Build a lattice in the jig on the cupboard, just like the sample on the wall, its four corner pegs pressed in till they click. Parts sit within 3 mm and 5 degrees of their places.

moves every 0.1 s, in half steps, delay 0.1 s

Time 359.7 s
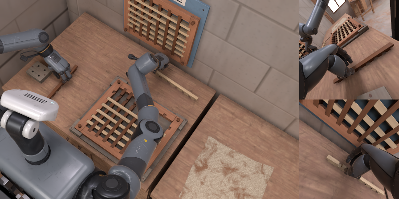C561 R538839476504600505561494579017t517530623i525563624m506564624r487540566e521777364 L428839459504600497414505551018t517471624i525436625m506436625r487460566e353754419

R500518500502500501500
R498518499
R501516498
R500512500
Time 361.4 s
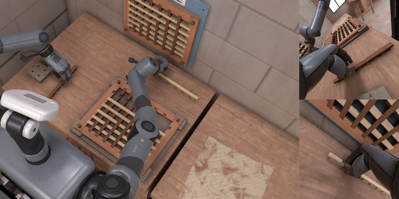C561 R538845476503600505561494579010t517534623i525560624m506560624r487540566e518779365 L428839459504600497414505551018t517471624i525436625m506436625r487460566e353754419

Rt505536482i499482492m500482491
Rt505535482i498481492m500481491r500500497
Rm500481490r500500497
hold
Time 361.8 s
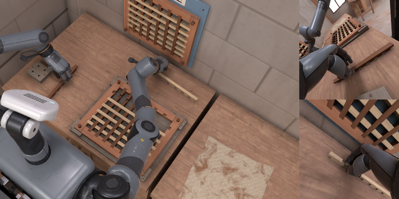C561 R538845476503600505561494579007t516536623i525560624m506559624r487540562e518779365 L428839459504600497414505551018t517471624i525436625m506436625r487460566e353754419

R500492500r500500497
R500480500
R492470488
R478460465r500501498
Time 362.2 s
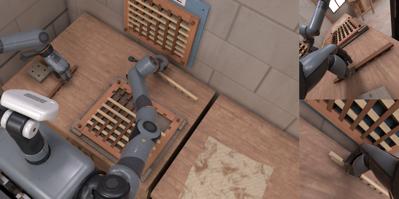C561 R537841475504600505561494579007t516536623i525560624m506560624r487540559e522779363 L428839459504600497414505551018t517471624i525436625m506436625r487460566e353754419

R463456442e577516448
R449456424e571516442
R443458413t506534482r500501499
R440458411497498500500
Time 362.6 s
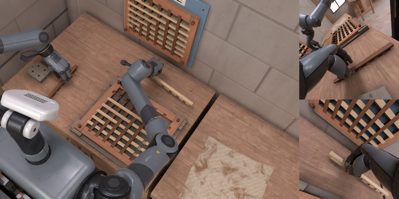C561 R527832461504600506561493579007t516536623i525560624m506560624r487542558e537783350 L429839459504600497414505551018t517471624i525436625m506436625r487460566e353754419

R450466423497488500500
R470478443496474502500 L500500500
R490490460494466500500
R501498474496462499500e536484468
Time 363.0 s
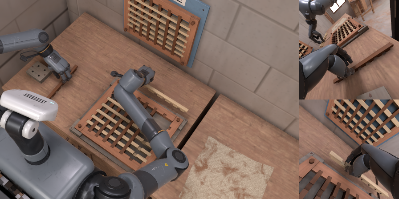C561 R520826447503600505548494588007t517536623i525560624m506560624r487542557e545785340 L428839459504600497414505551018t517471624i525436625m506436625r487460566e353754419

R506502481497462500500
R504500483496462502500
R504500483497460500500
R506498484497460500500
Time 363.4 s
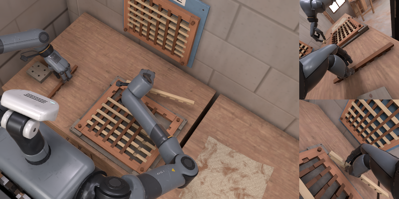C561 R521827444502600504521496598007t517536623i525560624m506560624r487542557e551781334 L429839459504600497414505551018t517471624i525436625m506436625r487460566e353754419

R507500482497462500500
R507498482497462500500
R506500481497462500500
R504500483497462500500
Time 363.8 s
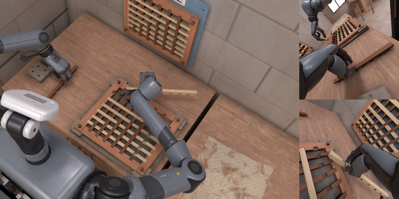C561 R523827440502600503492498600007t517536623i525560624m506560624r487542557e556777330 L429839459504600497414505551018t517471624i525436625m506436625r487460566e353754419

R504500483497462500500
R506498484497462500500
R506500484497462500500
R507500482497462500500
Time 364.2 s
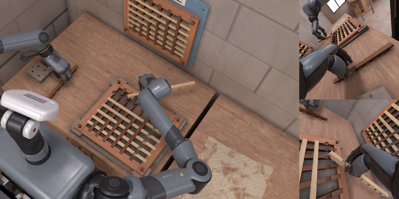C561 R524827436501600501464499593007t517536623i525560624m506560624r487542557e559771328 L429839459504600497414505551018t517471624i525436625m506436625r487460566e353754419

R506500481497462500500
R506498484498462499500e506476505
R506498484498462499500
R506498484497462500500
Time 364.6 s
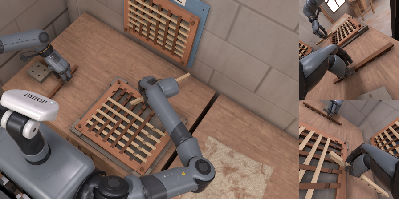C561 R525827433502600500439501580007t517536623i525560624m506560624r487542557e560767328 L429839459504600497414505551018t517471624i525436625m506436625r487460566e353754419

R506500481497460500500
R504500483497460500500
R506500484498462499500
R506500484500462497500
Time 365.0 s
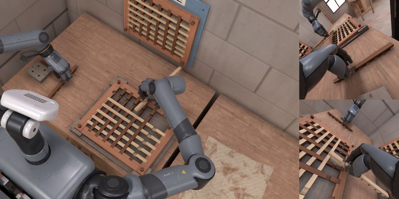C561 R526827429502600499419502559007t517536623i525560624m506560624r487542557e559766330 L429839459504600497414505551018t517471624i525436625m506436625r487460566e353754419

R506498481500462497500
R504498483500462497500
R504500483500462497500
R504500483498462499500
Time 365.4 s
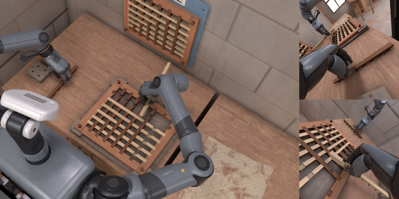C561 R527827425504600501406504534007t517536623i525560624m506560624r487542557e558766333 L429839459504600497414505551018t517471624i525436625m506436625r487460566e353754419

R507498482498462499500
R504500483500462497500
R504500483501462498500
R507500482500462497500e495490515
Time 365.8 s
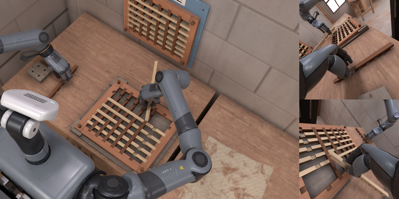C561 R528827421505600502400505506007t517536623i525560624m506560624r487542557e557766336 L429839459504600497414505551018t517471624i525436625m506436625r487460566e353754419

R506498481500462497500t506533483i498480491m500480489r500501499
R504498483500462497500
R504500483500462497500
R504500483500462497500
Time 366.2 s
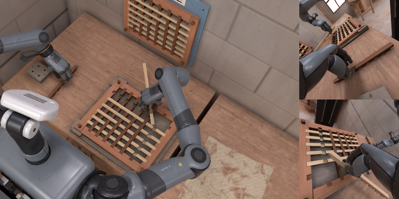C561 R529827418506600504403507477007t517536623i525560624m506559624r486543556e556765338 L429839459504600497414505551018t517471624i525436625m506436625r487460566e353754419

R506500481500462497500
R506500481500462497500
R504500483500462497500
R504498483500462497500
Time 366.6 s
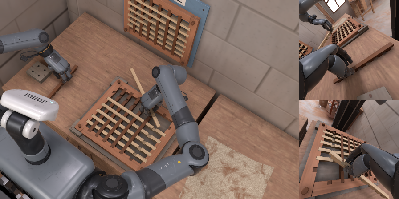C561 R530827414507600506414509451007t518535623i525560624m506559624r486543556e555764340 L429839459504600497414505551018t517471624i525436625m506436625r487460566e353754419

R507498482500462497500e499490507
R506500481500462500500e500488506
R507504485500462500500
R512512492500462497500
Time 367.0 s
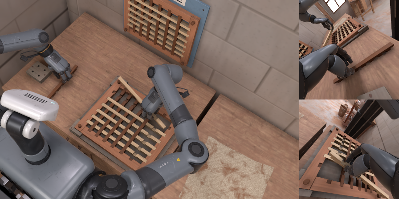C561 R532827410505600508431510428007t518535623i525560624m506559624r486543556e555763342 L429839459504600497414505551018t517471624i525436625m506436625r487460566e353754419

R516522506500470497500
R520530520
R517526520500496500500
R508512509
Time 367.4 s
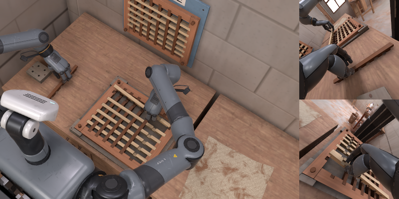C561 R535832413505599509442510419007t518535623i525560624m506559624r486543556e551764346 L429839459504600497414505551018t517471624i525436625m506436625r487460566e353754419

R502502501
R500500500501500498500
hold
R500500500t504534483
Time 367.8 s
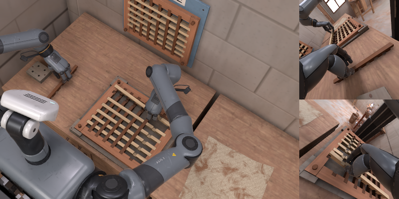C561 R535833413506599509442511419007t518535623i525560624m506559624r486543556e551765346 L428839459504600497414505551018t517471624i525436625m506436625r487460566e353754419

R500502500500498500500 L500504500500498500500
R500508500500496500500 L500510500501498498500
R500512500497494500500 L500516500
R500514500497492500500 L500520500
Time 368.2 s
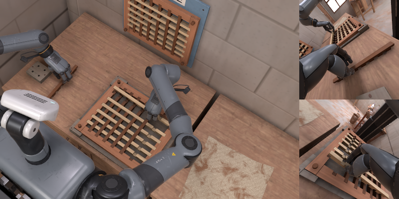C561 R536834413506599508444510417007t517535623i525560624m506559624r486543556e550765347 L429841459505600498414505551018t517471624i525436625m506436625r487460566e353755419

R500512500498494499500 L500520500
R504508498 L500516500
R505506497 L498510499
R503508497 L500506497
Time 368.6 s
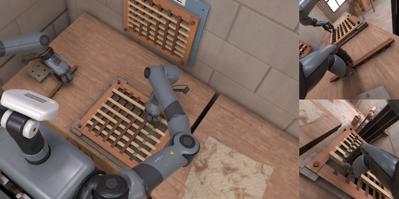C561 R536837413506600508447510416007t517535623i525560624m506559624r486543556e549766348 L429845459505600497414505551018t517471624i525436625m506436625r487460566e353758419

R500508500
R499508502
R497510500 L500500500
R498510499500500503500
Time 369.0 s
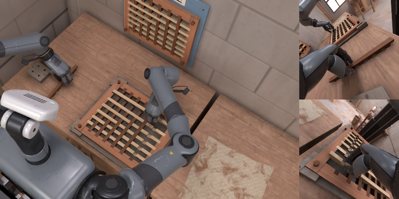C561 R536839413506600508447510416007t517535623i525560624m506559624r486543556e549767348 L429845459505600497414505551018t517471624i525436625m506436625r487460566e353758419

R498506499502500504500 L500500500
R497502495
R495502493
R497502492500498500500
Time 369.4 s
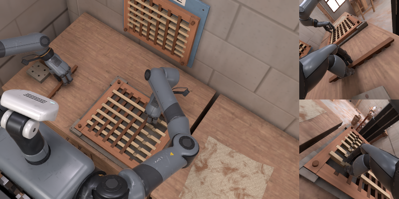C561 R535839413504600508446509416007t517535623i525560624m506559624r486543556e549768347 L429845459505600497414505551018t517471624i525436625m506436625r487460566e353758419

R497502492
R497502492
R495502493499500502500
R493502496497500503500
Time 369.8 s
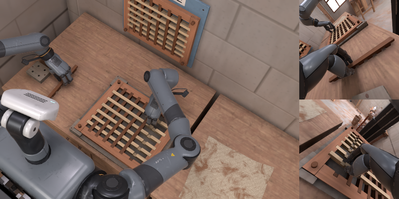C561 R535840412504600509447510416007t517534623i525558624m506558624r486543556e550768346 L429845459505600497414505550018t517471624i525436625m506436625r487460566e353758419

R494504500492500506500
R499504504487500510500i499482492m500484490
R502502507481498513500
R505500510481498513500
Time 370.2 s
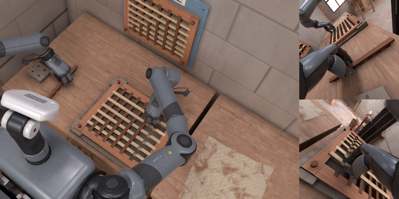C561 R535840412498600499447498415007t517534623i525558624m506557623r486543556e545769352 L429845459505600498414505551018t517471624i525436625m506436625r487460566e353758419

R505500507488500511500
R503502500499502502500
R500504497504500498500
R500502497504500498500
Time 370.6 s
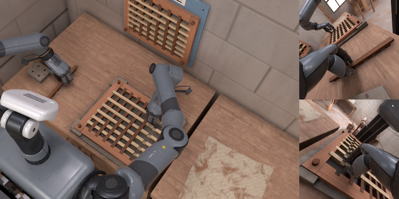C561 R535841412494600496447493416007t517534623i525558624m506558623r486543556e542769355 L429845459505600498414505551018t517471624i525436625m506436625r487460566e353758419

hold
hold
hold
R500502500501500498500t502519493i499491496m500491496 Lt500494500i500505500m500506500
